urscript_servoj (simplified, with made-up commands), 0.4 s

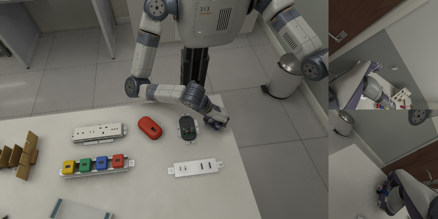R joints 29 23 -37 114 55 -84 -40, 458 -34 1, 21 0 -98, 1 100 0, 11, tips 17 28 106, 18 66 107, 6 43 74, -10 40 66, -21 39 60. L joints 65 22 -2 99 66 -87 100, 606 150 481, 15 -99 2, -91 -13 39, 96, tips 15 12 123, 21 -106 124, 4 -106 125, -13 -107 122, -28 -104 102. Torso joints 849. Camera 848 -258 768, -55 2 -84, 11 99 -5
right: servoj([0.5058, 0.4030, -0.6419, 1.9981, 0.9639, -1.4664, -0.7007])
right: rq_move(226)
right: set_thumb([0.017, 0.028, 0.106])
right: set_index([0.018, 0.066, 0.107])
right: set_middle([0.006, 0.043, 0.074])
right: set_ring([-0.010, 0.040, 0.066])
right: set_little([-0.021, 0.039, 0.060])
left: servoj([1.1431, 0.3767, -0.0360, 1.7279, 1.1600, -1.5240, 1.7539])
left: rq_move(0)
left: set_thumb([0.015, 0.012, 0.123])
left: set_index([0.021, -0.106, 0.124])
left: set_middle([0.004, -0.106, 0.125])
left: set_ring([-0.013, -0.107, 0.122])
left: set_little([-0.028, -0.104, 0.102])
set_torso([0.849])

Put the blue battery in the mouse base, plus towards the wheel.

right: rq_move(246)
right: set_thumb([0.017, 0.033, 0.106])
right: set_index([0.018, 0.061, 0.107])
right: set_middle([0.006, 0.043, 0.075])
right: set_ring([-0.010, 0.040, 0.067])
